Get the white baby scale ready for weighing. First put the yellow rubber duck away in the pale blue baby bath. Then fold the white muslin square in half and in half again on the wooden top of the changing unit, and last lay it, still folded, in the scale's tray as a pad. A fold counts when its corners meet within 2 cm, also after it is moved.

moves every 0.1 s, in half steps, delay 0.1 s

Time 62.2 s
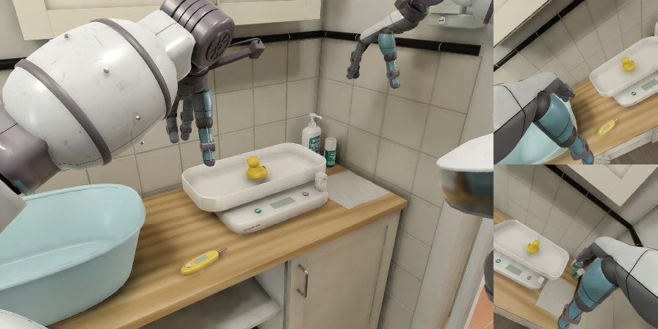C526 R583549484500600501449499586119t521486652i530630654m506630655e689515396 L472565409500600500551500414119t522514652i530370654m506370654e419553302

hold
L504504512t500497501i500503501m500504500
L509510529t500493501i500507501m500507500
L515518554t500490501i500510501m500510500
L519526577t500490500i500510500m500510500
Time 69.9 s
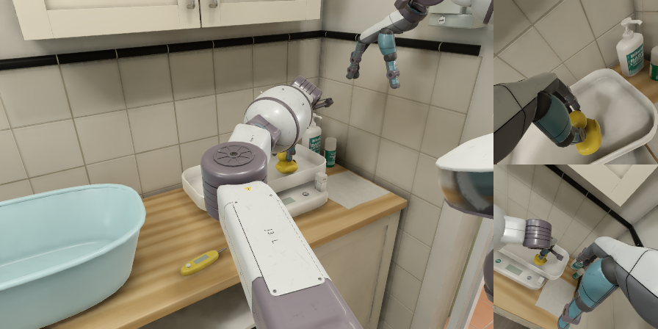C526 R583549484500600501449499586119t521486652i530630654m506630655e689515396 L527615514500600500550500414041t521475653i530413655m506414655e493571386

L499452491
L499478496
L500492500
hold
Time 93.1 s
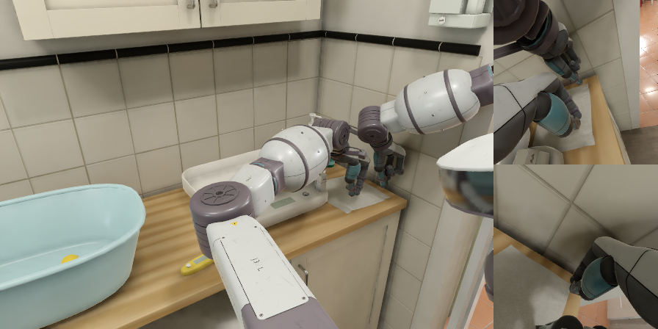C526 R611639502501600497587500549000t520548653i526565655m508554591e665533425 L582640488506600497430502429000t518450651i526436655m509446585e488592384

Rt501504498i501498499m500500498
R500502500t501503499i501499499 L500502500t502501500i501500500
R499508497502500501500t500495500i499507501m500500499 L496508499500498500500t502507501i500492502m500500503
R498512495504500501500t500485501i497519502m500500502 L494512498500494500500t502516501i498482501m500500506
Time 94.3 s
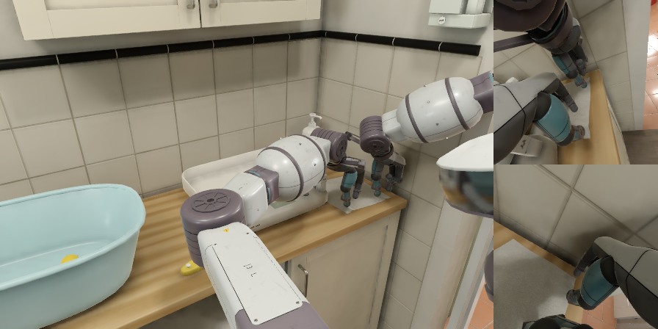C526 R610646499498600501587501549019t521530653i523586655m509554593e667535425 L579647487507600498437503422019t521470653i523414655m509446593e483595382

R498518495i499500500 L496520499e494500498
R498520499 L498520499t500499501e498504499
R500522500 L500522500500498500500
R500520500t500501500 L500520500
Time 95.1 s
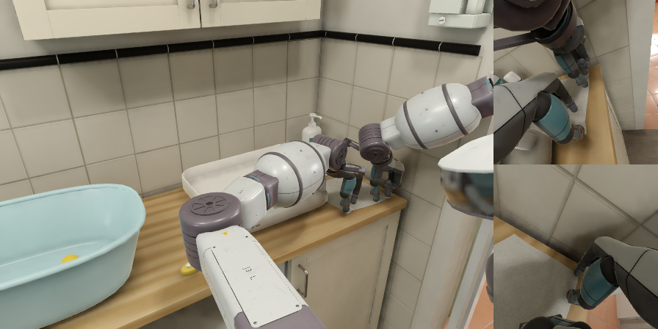C526 R609649498498600503587501549018t521531653i522586655m509554593e666537426 L578651486507600498439503421018t521468653i523415655m509446593e483596382

Rt500502500i500495500 Lt501497500i501505499
Rt500504500i500496500 Lt501496500i501507499
Ri501495500 L499512502
Rt500504500i501494500 Lt501495500i500504500
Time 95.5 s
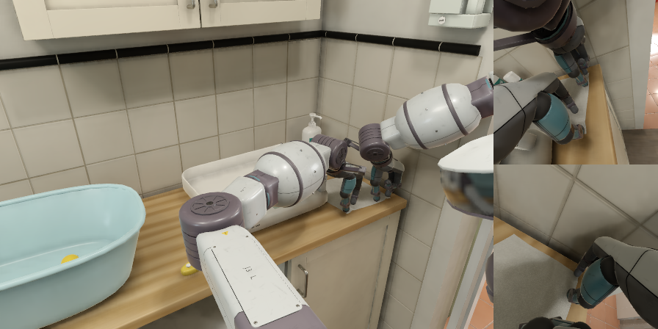C526 R609649499498600503587500549015t521534653i522586655m509554593e666537426 L578651486507600498439503421014t521467653i524421654m509446593e483596382

Rt500503500 Li500503500
Rt500503500i501493499 Lt501495500i500503500
Rt500503500i501491499 Lt500494500i500504501
Rt500503500 Lt500494500
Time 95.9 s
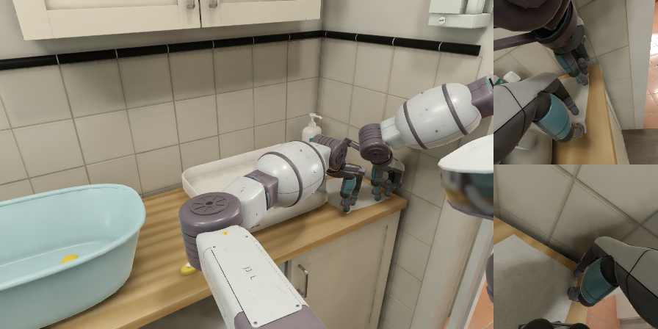C526 R609649498498600503587500549009t522538653i523582655m509554593e666537426 L578651486507600498439503421010t521465654i524424655m509446593e483596382

Rt500503500 Lt500493500i500505500
Rt500503500i501493499 Lt500492499i501507499
Rt500503500 Lt500492499i501507499
Rt500503500i501493499 Lt500493499
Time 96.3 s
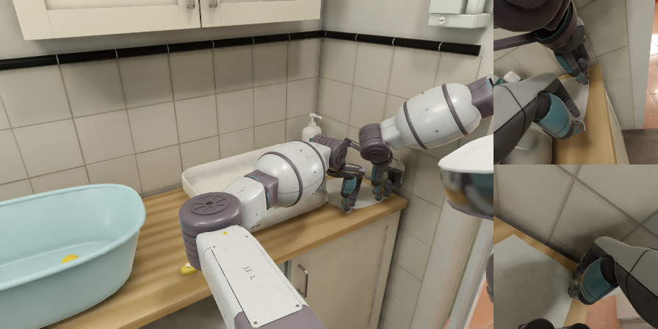C526 R609649498498600503587500549004t522542653i523578655m509554593e666537426 L578651486507600498439503421000t521459654i525432655m509446593e483596382

Rt500503500i501494500 Lt500494499i500504500
Rt500503500 Lt500494500i500503500
Rt500503500i501494500 Lt500495500i500504500
Rt499503500i501492499 Lt500494500i501504499
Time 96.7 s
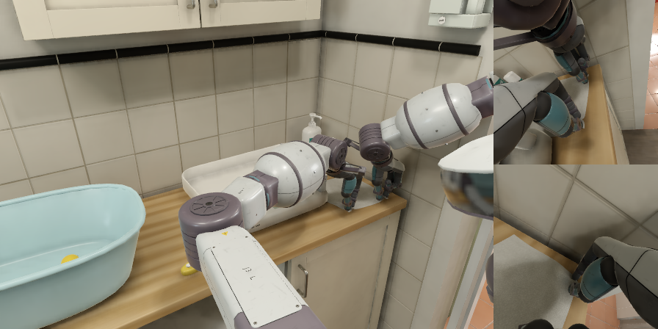C526 R609649498498600503587500549000t522545653i524576656m509554593e666537426 L578651486507600498439503421000t521455654i525435655m509446593e483596382

Rt499503500i501491499 Lt500493499
Rt499503500i501491499 Lt500494499i501504499
Rt500504500i501491499 Lt501484495i502513495m500500498
Ri501491498 Lt502475491i503521491m500501496
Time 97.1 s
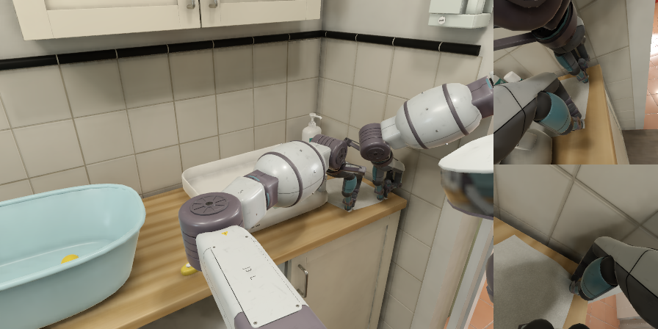C526 R609649498498600503587501549000t521549653i524569656m509554593e666537426 L578651486507600498439503421000t521455655i525437655m509446592e483596382

Rt500504500i501492498 Lt503471489i505526488
Rt500502499i501493498 Lm500500496
R499512502499500502500t501511496i503484495m500500498 Lm500500496
R499512502t502520492i504475490m500499496 Lm500500496
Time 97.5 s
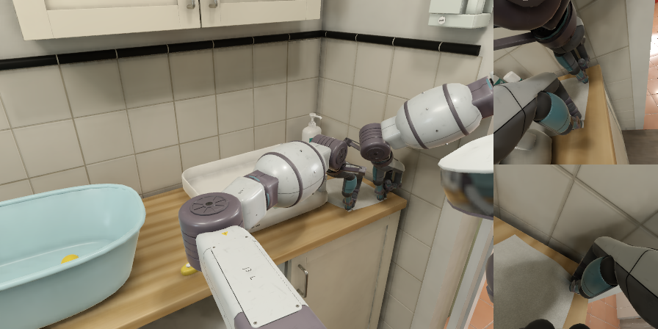C526 R609649498497600503587501549000t521549653i525567656m509554592e666537426 L579651486507600498439503421000t520453654i525437655m509446587e483596382

Rt503525490i505471488 Lm500500496
R497510501m500500496 L501512504m500500496
Rm500500496 L502512505m500500496
R498508499m500500496 L502512505m500500497
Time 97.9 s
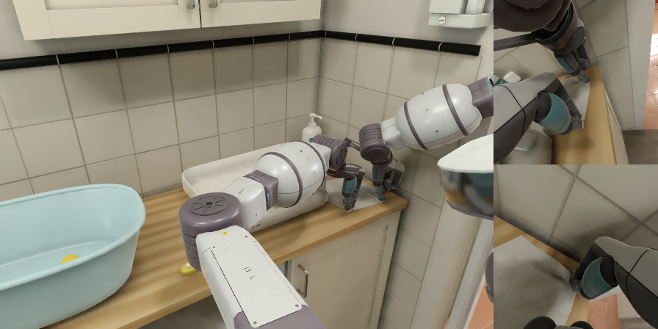C526 R609650498497600503587502549000t516553652i527559654m509554587e667537426 L579651486507600498439503421000t520453654i525438654m509446582e483596382

Rt508521492m500500496 L502512505m500499498
R499508497m500500496 L502512505m500499498
R499508497m500500496 L504512506m500498498
R496508499m500501497 Lm500499499
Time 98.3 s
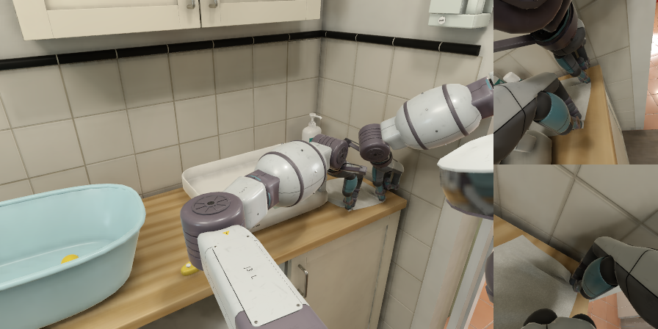C526 R608650498496600503587502549000t515553651i527560654m509554581e666537426 L579651487507600498439503421000t520453654i525438654m509445579e484596382

R496508499m500501498 L505512504
R496508499m500502498
R496508499 L502512505
R496508499 L502512505
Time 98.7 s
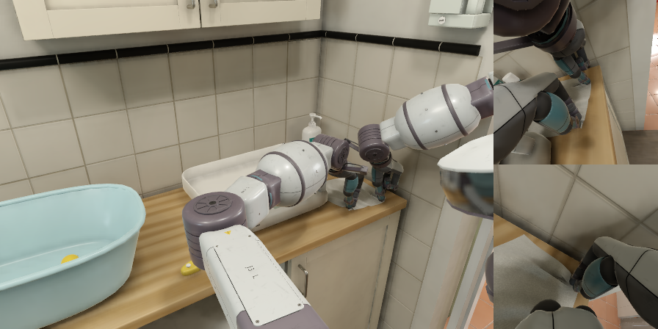C526 R608650498497600503587502549000t514553651i527560654m509556579e666537426 L580651487507600498439503421000t518451653i526439654m509444578e484597383

L502512505
hold
hold
hold
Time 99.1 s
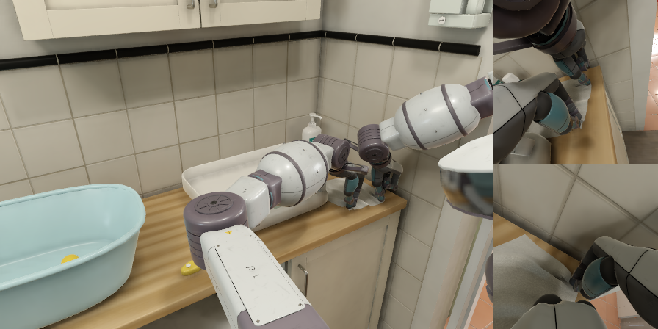C526 R607650497497600503587502549000t514553651i527560654m509556579e666537426 L580651487507600498439503421000t517451653i526439654m509444578e485597383

hold
hold
R498502499 L501506503
R499488497 L500492500
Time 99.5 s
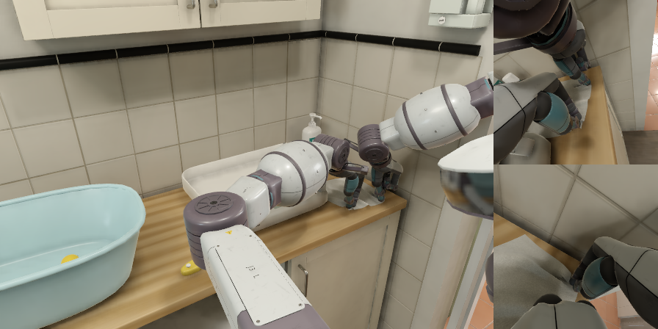C526 R607650497497600503587502549000t514553651i527560654m509556579e666537426 L580651487507600498439503421000t517451653i526439654m509444578e485597383

R497472497 L499476497
R498458493 L498460493e492476499
R497454490 L499452491e491474497
R499458491 L499456491e491474497
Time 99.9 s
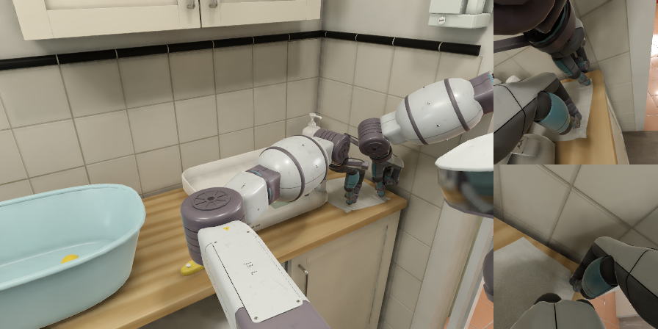C526 R607643496496600503587502549000t514553651i527559654m509556579e668534424 L580644486507600498439503421000t517451653i526440654m509444578e483593383

R499468496 L498468495e492480497
Rt507498501i498505501m500499503 L498486499t506485495i502509496
Rm500498507 Lm500500502
Rt507507499i500495498m500499508 Lt507478492i503517493
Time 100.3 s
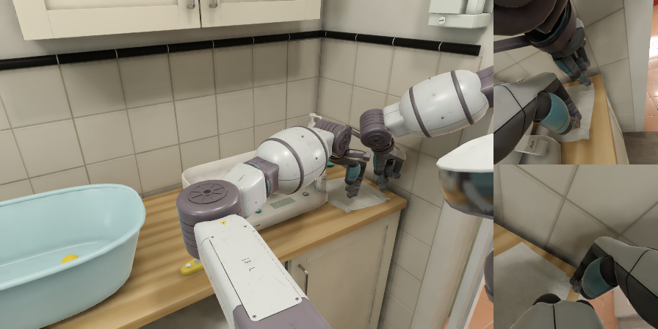C526 R607639495496600502587502549000t515551652i526563654m509555582e669532422 L580640485508600498439503421000t517450653i526438654m509444579e482590382

Rt507514496i502487495m500501498 Lt506485495i502512496m500499497
Rt507511497i502490497m500501495 L500502500t505489496i502508497m500500497
R502506501t506499499i500502500m500499500 L497508501500498500500t504500498i500495500m500501503
R504514501498500499500t506485501i498520503m500499509 L496514505500494500500t503513500i498482502m500501507
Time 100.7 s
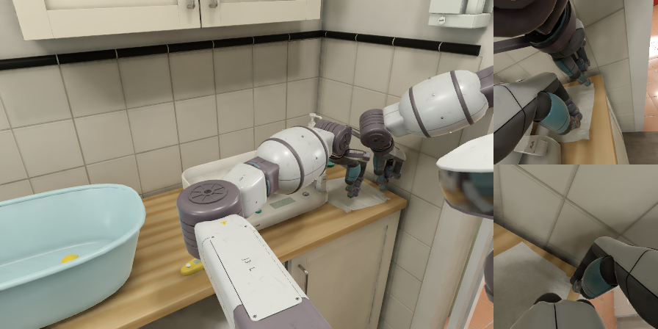C526 R607639495497600502587502549000t515551652i526562654m509555581e669532423 L580640486508600498440503420000t517452653i528440654m509444578e482590382

R504518501t505479501i498524501m500500511 L495516507500492500500t503519500i498473503m500500511
R503516503i498522501 L498516506500492500500t501516501i497479500
R503514503501500498500i499511498 L496516505500494500500t501508500m500500507
R504514501t500498500i499504499m500500501 L497516503501494503500i498498499m500501505
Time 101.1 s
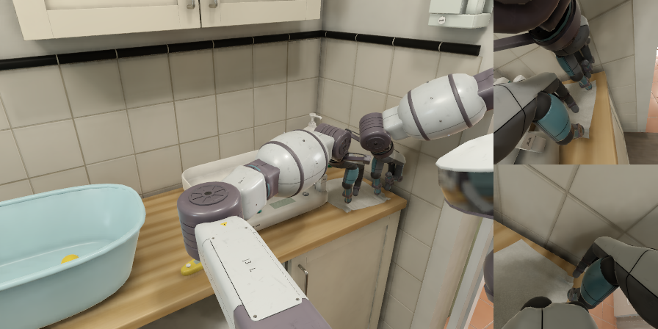C526 R608642496497600502587502549018t520531653i524585656m509555592e668533424 L579644487508600498444503417019t520469653i524415656m509445590e482591382

R502516501t501500500 L496516505501494503500t501500500
R504516501498500499500i500499499 L498514506500494500500
R504516501i500499500 L496516505500494500500
R502518501i499500500 L497518503500494500500
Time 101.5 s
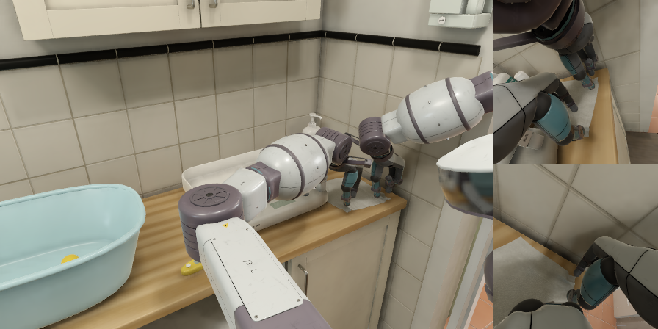C526 R608645496498600501587501549018t521531653i523585655m509555593e667535425 L578647488507600499447503415018t521469653i523415655m509446593e483592382

R502520501t500501500i499500500 L497520501i499501500
R502520501 L499520502t500499501e502504501
R500522500 L499522502
R500520500 L500518500
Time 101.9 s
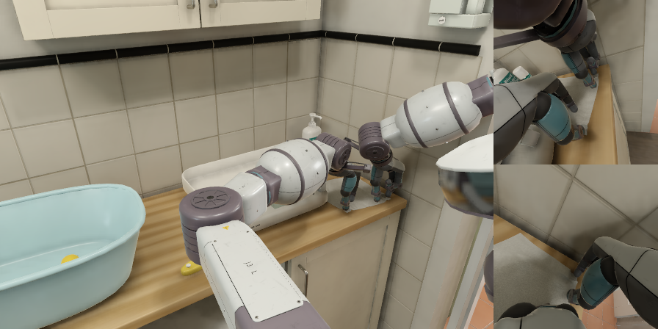C526 R609649496498600501587501549017t521532653i523585655m509555593e666536426 L578651488507600499449503414018t521469654i522415655m509446593e483594382

hold
R500512500 Lt501500500
Rt501501500i500497500
Rt501505499i501494499m500500498
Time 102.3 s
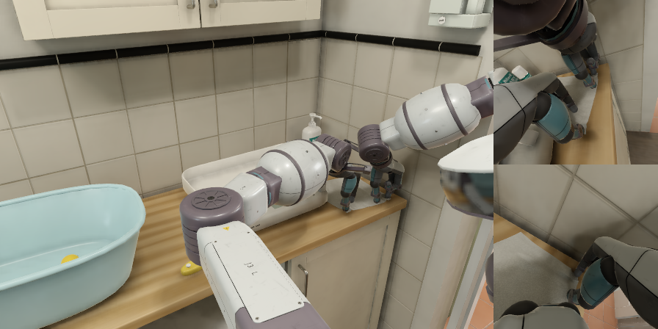C526 R609649496499600502587500549017t521532653i523585655m509555593e665536426 L578651488507600499449503414016t520467653i522415655m509446593e483594382

Rt501511498i502488497m500499496 L501512503t501497500i501505500
R498512499t502518496i503480495 L502512505t501495500i501507500
R496510499t502518495i503480494m500500496 L504512508i501507500
R496508499t501515496i502487496m500500496 L504512508t501495500i501507500
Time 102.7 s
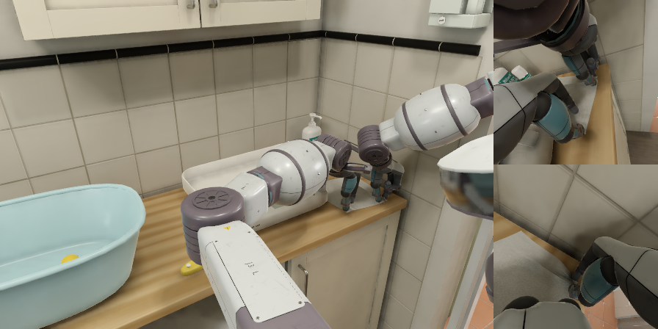C526 R608650496498600501587501549000t523548650i525567651m509554588e665537426 L578651488507600499449502414011t521465653i523422655m509446593e484594383

R496506499t501511497i502491497m500500496 L504512508t501495500i501507500
R494506498i502490497m500500496 Lt501495500i501507500
R494506498t501511496i502488496m500500496 L504512508503500499500t500494500i500507500
R494506500t501512496i502487496m500500496 Lt500494500i501507500
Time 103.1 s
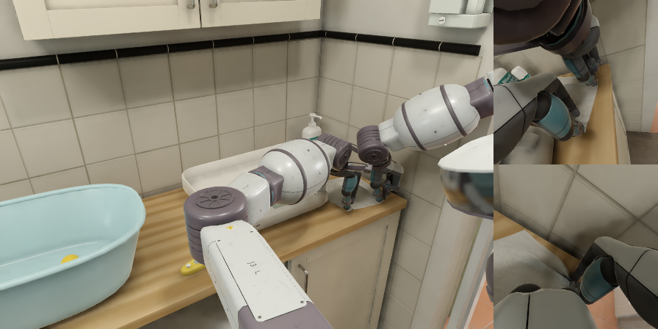C526 R607650495498600501587501549000t523549650i526568652m509554583e665536427 L579651489507600499449503414003t521461654i524430656m509446593e485594383

R494506500t501513496 L504512508503500497500t500493500i501508499
R494506498i502486495m500501498 L504512508505498498500t500493499i501507498
R494506498t501515495m500501498 L504512508505498498500t500493500
R494508498i502485495m500502498 L504512508505500498500t500493499
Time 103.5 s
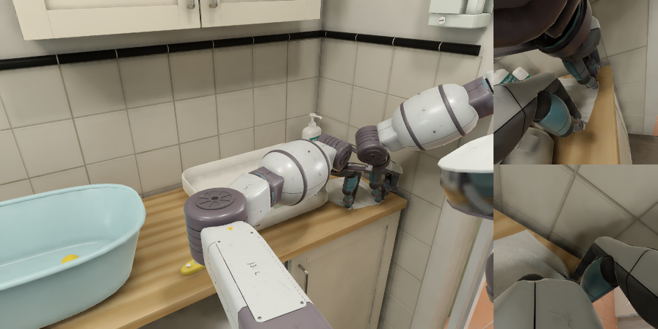C526 R606650495498600501587501549000t523549651i526567652m509555579e664536427 L579651490508600501449505414000t522456654i525437654m509446593e485594383

Rm500501499 L502514505505500498500t500496499i500501500
R497508501t501516494 Lt501487496i502510497m500500498
R497508501t501517494i502484494 Lt502479492i503519492m500501496
Lt503474490i505524489
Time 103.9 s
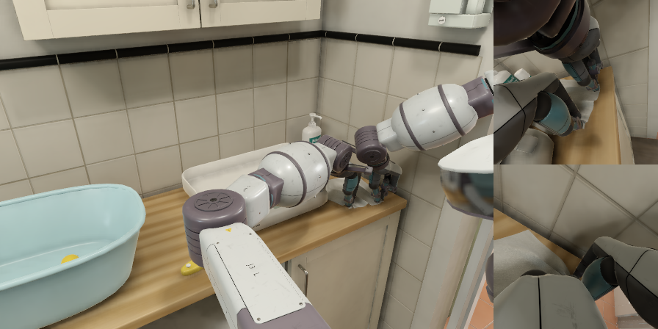C526 R606650494498600502587501549000t523548651i525566653m509556578e664536427 L580651491509600503450507414000t521454654i525437655m509446591e484595383

Lm500500496
Rt502518493i503484493 Lm500500496
Lm500500496
Lm500500496
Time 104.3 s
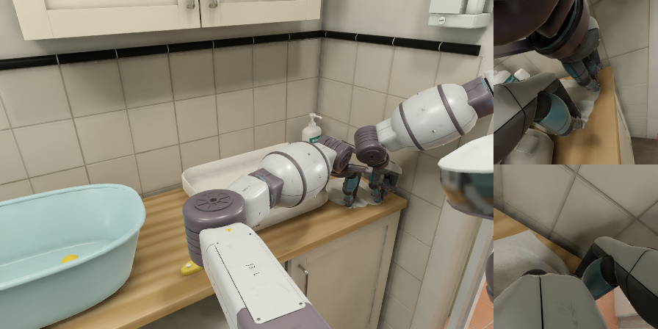C526 R606650494498600502587501549000t521549651i525566653m509556578e664536427 L580651491509600503450507414000t521454654i525437655m509446586e484595383

Lm500500496
Lm500500496
Lm500500497
Lm500499497
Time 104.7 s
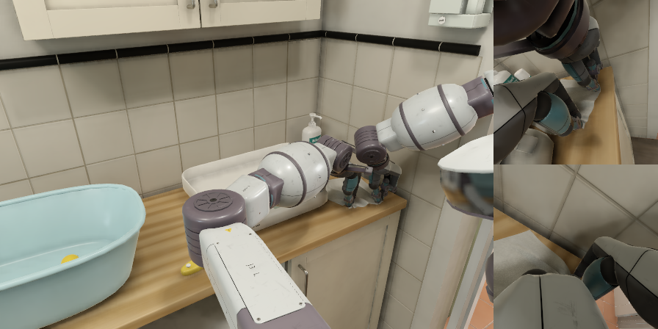C526 R606650494498600502587501549000t520549651i525566653m509556578e664536427 L580651491509600503450507414000t521454654i525437655m509446581e484595383

hold
Lm500498499
hold
hold
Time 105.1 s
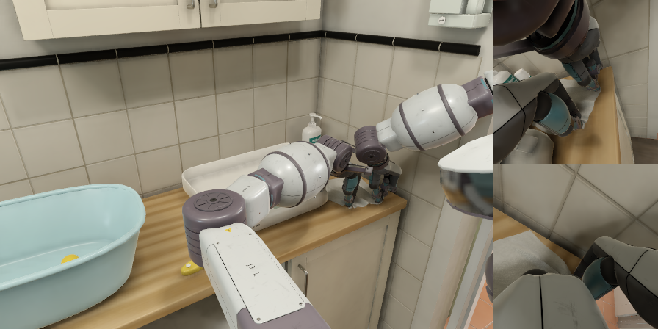C526 R606650494498600502587501549000t520549651i525566653m509556578e664536427 L580651491509600503450507414000t521454654i525437655m509444579e484595383

hold
hold
Rt504517494
L501512503
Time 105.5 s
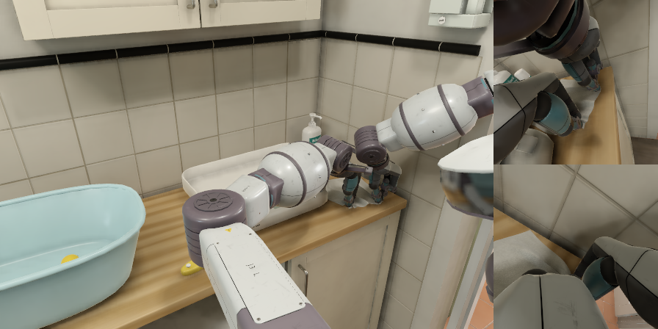C526 R606650494498600502587501549000t520549651i525566653m509556578e664536427 L580651491509600503450507414000t521454654i525437655m509444579e484595383

R499498502 L500504500501500498500
R498488499 L499492497503500497500
R498474499i503484493 L498478495
R497466497 L496468492505500498500
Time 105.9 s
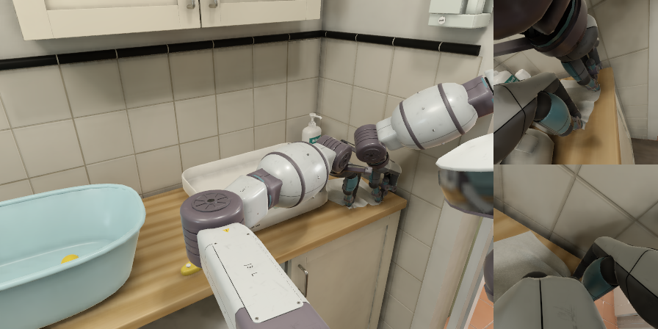C526 R605648494498600501587501549000t520550651i526566653m509556578e665535426 L579649491510599504450509414000t521454654i525437655m509444579e482595382

R498464495 L499464491506500496500e483482494
R497466497 L499466491
R498470499 L496468492503500497500
R498472499 L498472493
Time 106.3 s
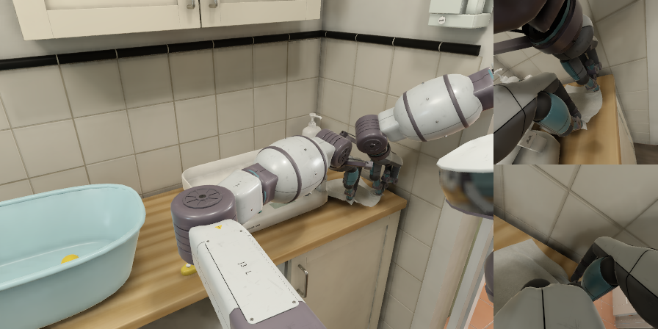C526 R605641494498600501587501549000t520550651i526566653m509556578e666532424 L579642489512599508450513414000t521454654i525437655m509444579e479591381

R499480497 L497482497501500498500
L501492498
hold
hold
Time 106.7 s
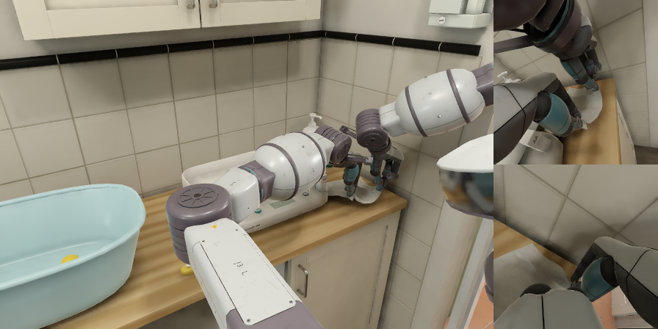C526 R605638493498600501587501549000t520550651i526566653m509556578e666531423 L579639488513599508450514414000t521454654i525437655m509444579e478591380

hold
hold
hold
hold
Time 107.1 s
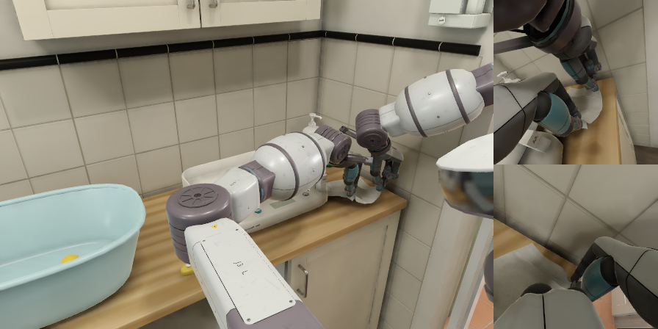C526 R605638493498600501587501549000t520550651i526566653m509556578e666531423 L579639488513599508450514414000t521454654i525437655m509444579e478591380

L500500500
R501496498 L502494494
R504482489 L504482482
R510464478 L505464468500502500500
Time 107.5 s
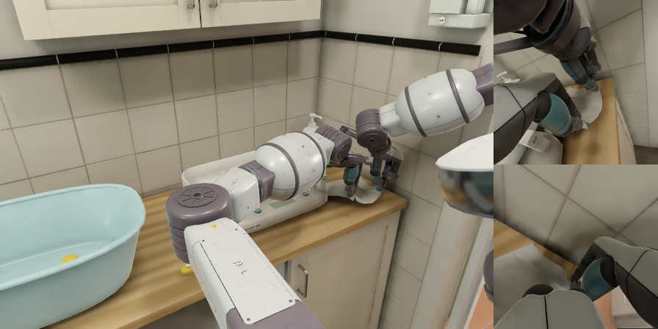C526 R605637493498600501587501549000t520550651i526566653m509556578e667530422 L579638487513599508450513414000t521454654i525437655m509444579e477590380

R515446465503498499500 L509446452499504502500e480462491
R517436457503496499500 L511432440497504501500e475452487
R519430454 L515428433e479450488
R521430452500498500500 L515428433496502501500
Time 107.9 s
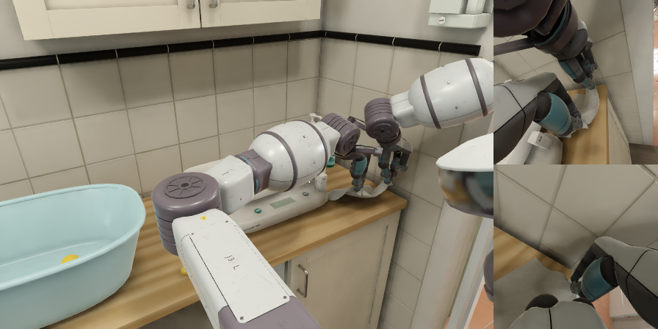C526 R608624485498600503586500551000t520550651i526566653m509556578e676526415 L581625476513599507448513415000t521454654i525437655m509444579e472581377

R523430453500498500500 L518428436495504502500
R526430450 L522428438
R530428447 L528428440e496450492
R529434449 L528436444e500452494
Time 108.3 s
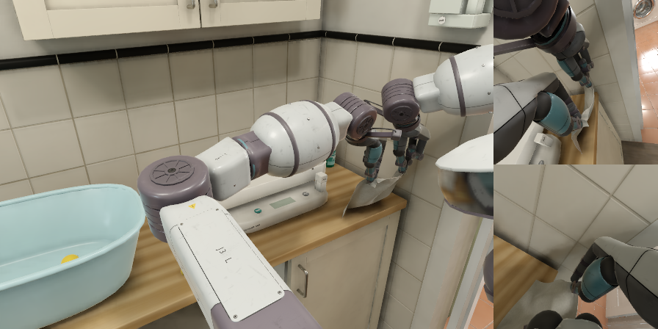C526 R613610474498600504586500552000t520550651i526566653m509556578e687523405 L586610463512599506447511416000t521454654i525437655m509444579e470572375

R523448459 L524448457e500462494
R516466474 L516466474
R506486489 L506486489
hold
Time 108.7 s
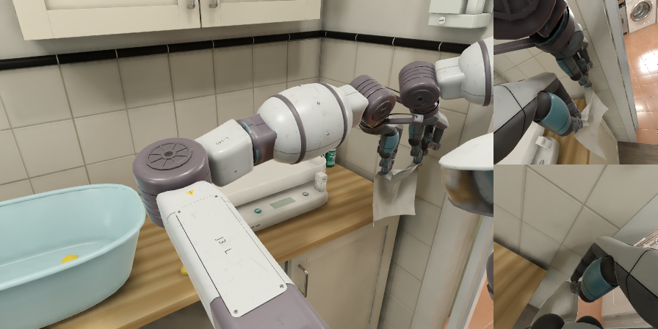C526 R617602468498600503586500551000t520550651i526566653m509556578e693522399 L590602456512599505447511416000t521454654i525437655m509444579e470566374

R499500502
hold
hold
hold
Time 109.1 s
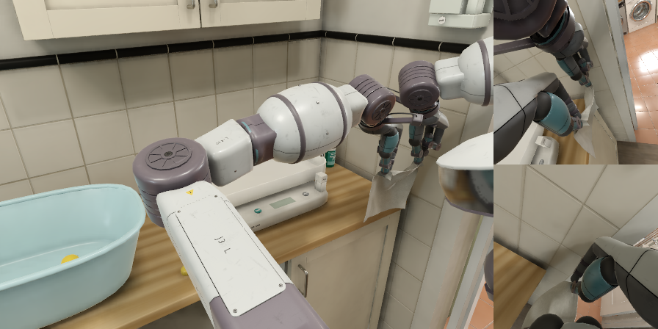C526 R617602468498600503586500551000t520550651i526566653m509556578e693522399 L589602456512599505447510416000t521454654i525437655m509444579e470566374

R499500502500498500500
hold
R500500500
hold
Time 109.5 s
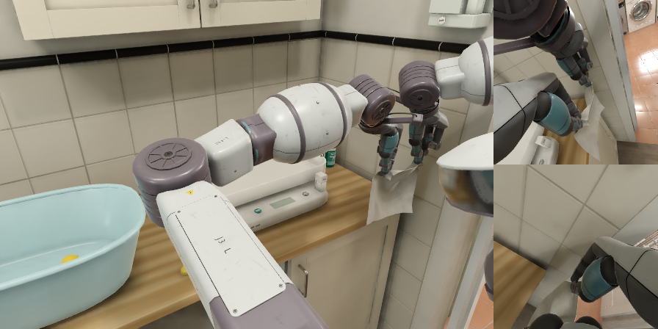C526 R617602468498600503585500552000t520550651i526566653m509556578e693522399 L589602456512599505447510416000t521454654i525437655m509444579e470566374

hold
hold
hold
hold
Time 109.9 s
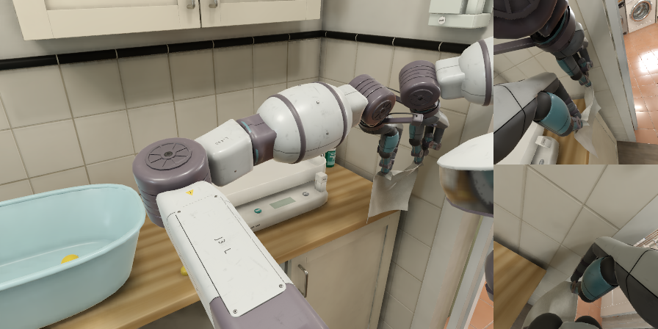C526 R617602468498600503585500552000t520550651i526566653m509556578e693522399 L589602456512599505447510416000t521454654i525437655m509444579e470566374

hold
hold
hold
hold
